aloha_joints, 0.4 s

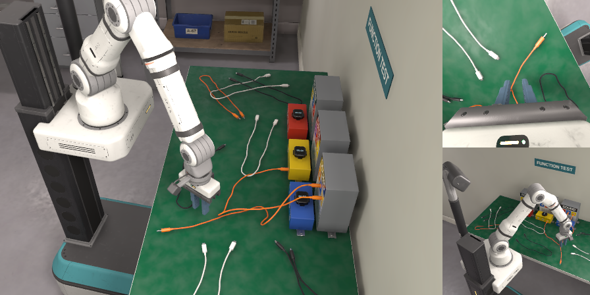R joints 33 36 115 0 29 83, 464 -260 88, 0 0 -100, -90 43 0, 25. Torso joints 540. Base. Camera 719 -1058 1090, -17 71 -68, 97 23 0
[0.572, 0.621, 2.002, 0.004, 0.515, 1.445, 0.23, 0.540, 0.000, 0.000, 0.000]

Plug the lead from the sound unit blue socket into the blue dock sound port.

[0.727, 0.605, 2.131, -0.001, 0.408, 1.858, 0.23, 0.540, 0.000, 0.000, 0.000]
